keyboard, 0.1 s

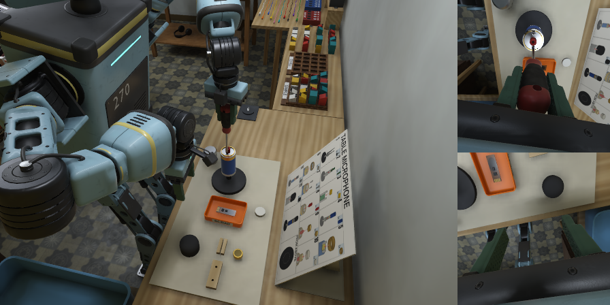R -127 638 515, -1 100 -1, -22 -1 -98, 74. L -16 568 708, 0 100 0, 91 0 -42, 31. Base. Camera 889, -1 71 70, 100 2 0

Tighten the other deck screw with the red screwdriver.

L> e6 x31
